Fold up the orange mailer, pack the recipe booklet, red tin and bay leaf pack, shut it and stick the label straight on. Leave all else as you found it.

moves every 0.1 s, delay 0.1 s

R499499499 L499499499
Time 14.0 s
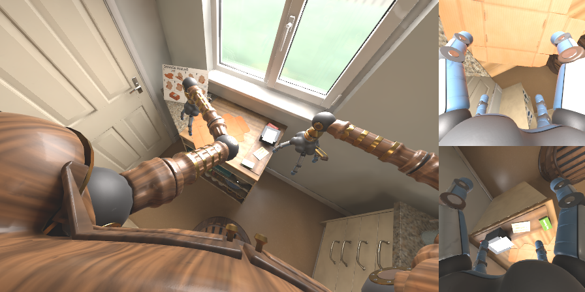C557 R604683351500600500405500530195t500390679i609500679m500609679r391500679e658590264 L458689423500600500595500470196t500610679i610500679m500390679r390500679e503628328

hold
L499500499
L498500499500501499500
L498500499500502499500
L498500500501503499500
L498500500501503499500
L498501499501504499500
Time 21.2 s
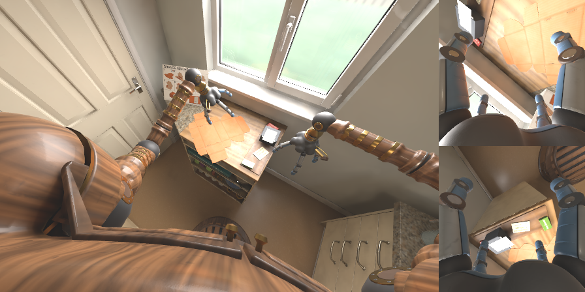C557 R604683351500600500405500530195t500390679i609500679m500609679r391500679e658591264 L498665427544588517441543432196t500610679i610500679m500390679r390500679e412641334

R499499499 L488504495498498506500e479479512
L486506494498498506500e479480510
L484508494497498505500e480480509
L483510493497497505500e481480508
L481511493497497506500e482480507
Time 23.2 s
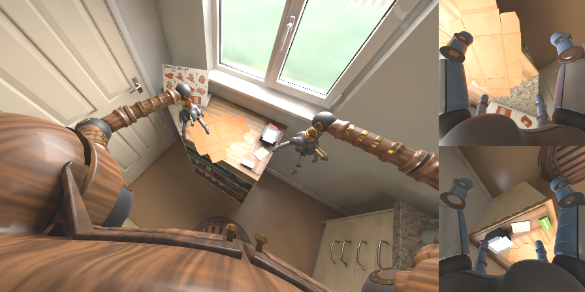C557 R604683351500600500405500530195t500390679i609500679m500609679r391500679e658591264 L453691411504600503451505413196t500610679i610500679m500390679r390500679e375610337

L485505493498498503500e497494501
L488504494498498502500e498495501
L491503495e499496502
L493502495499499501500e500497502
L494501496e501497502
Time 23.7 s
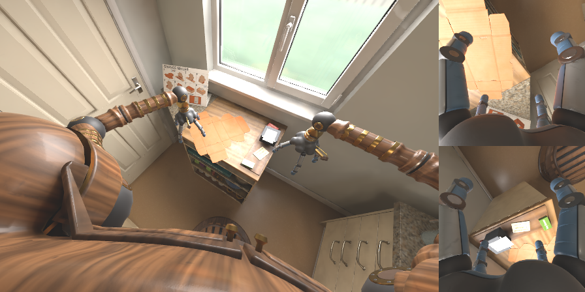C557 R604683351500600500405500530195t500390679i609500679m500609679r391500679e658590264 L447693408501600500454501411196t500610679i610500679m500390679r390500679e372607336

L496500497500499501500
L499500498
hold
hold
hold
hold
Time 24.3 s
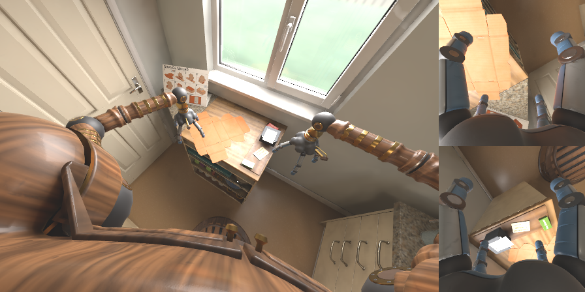C557 R604683351500600500405500530195t500390679i609500679m500609679r391500679e658591264 L446694408500600500455500411196t500610679i610500679m500390679r390500679e372607335

hold
L500498498
hold
L500498498
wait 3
B500503497
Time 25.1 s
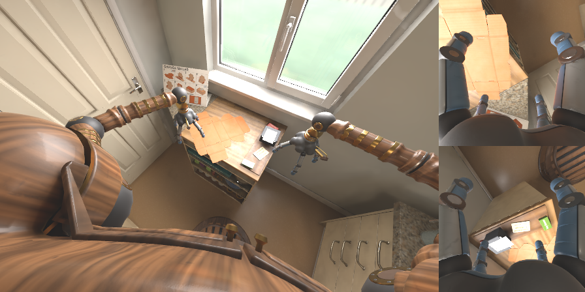C557 R604683351500600500405500530195t500390679i609500679m500609679r391500679e658591264 L446694408500600500455500411196t500610679i610500679m500390679r390500679e372607335

B500508492
B501515485
B502523479
B502530472
B502536466
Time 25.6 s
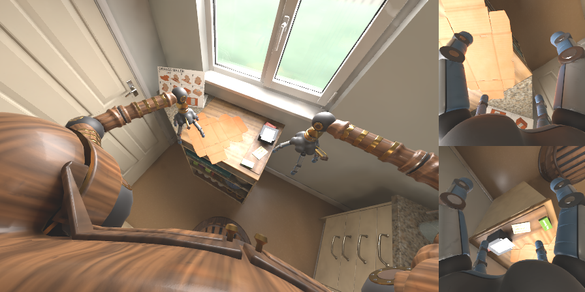C557 R604684351500600500405500530195t500390679i609500679m500609679r391500679e657591264 L446693408500600500455500411196t500610679i610500679m500390679r390500679e371607336

B503541460
B504547455
B505551451
L499500500 B505555447
B505558443
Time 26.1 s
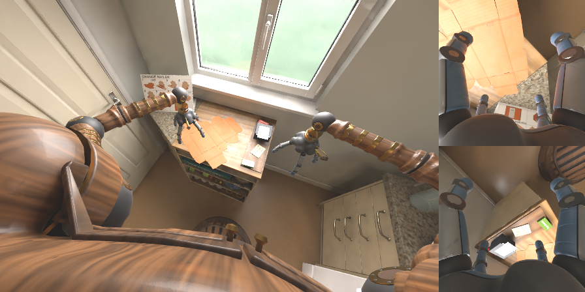C557 R604684351500600500405500530195t500390679i609500679m500609679r391500679e658591264 L446693408500600500455500411196t500610679i610500679m500390679r390500679e371607336

B506561441
B506563440
B506564438
B506564438
B506564439
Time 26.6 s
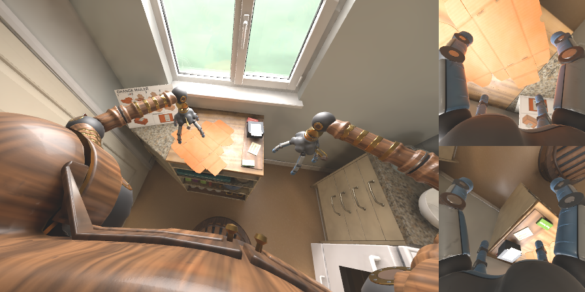C557 R605683351500600500405500530195t500390679i609500679m500609679r391500679e658591264 L446694408500600500455500411196t500610679i610500679m500390679r390500679e372607336

B506563440
B506560441
B506557444
B505554448
B504550453
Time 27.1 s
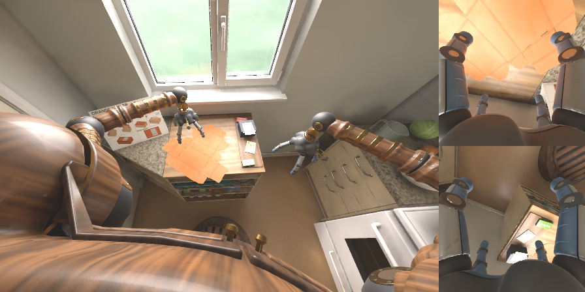C557 R605683351500600500405500530195t500390679i609500679m500609679r391500679e659591264 L446694408500600500455500411196t500610679i610500679m500390679r390500679e372607336

B503544457
B503538462
B503533468
B502527474
B501520481
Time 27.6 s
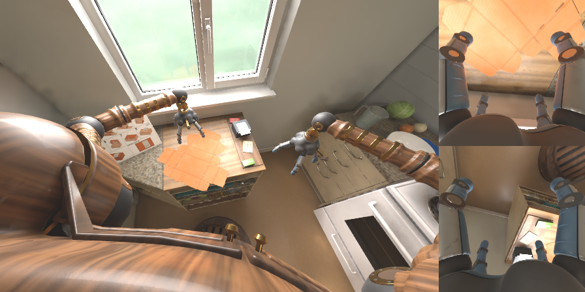C557 R605683351500600500405500530195t500390679i609500679m500609679r391500679e659591263 L446694408500600500455500411196t500610679i610500679m500390679r390500679e372607335

B500513488
B500506494
B498504496
B492509493
B485517486
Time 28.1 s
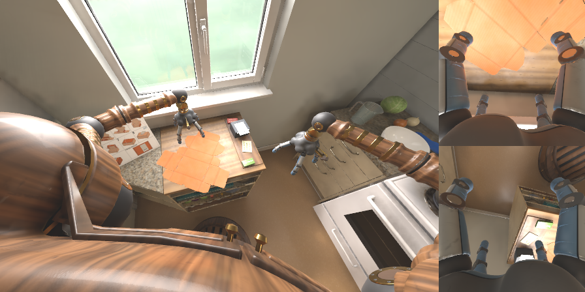C557 R604684350500600500405500530195t500390679i609500679m500609679r391500679e657591263 L445694407500600500455500411196t500610679i610500679m500390679r390500679e370607335

B479525480
B474533476
B469539471
B465544466
B462548462
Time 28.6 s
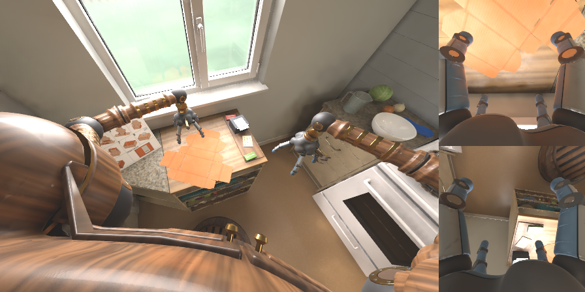C557 R604683351500600500405500530195t500390679i609500679m500609679r391500679e658591264 L446693408500600500455500411196t500610679i610500679m500390679r390500679e371607335

B460551460
B459553459
B459554459
B459553459
B461550461
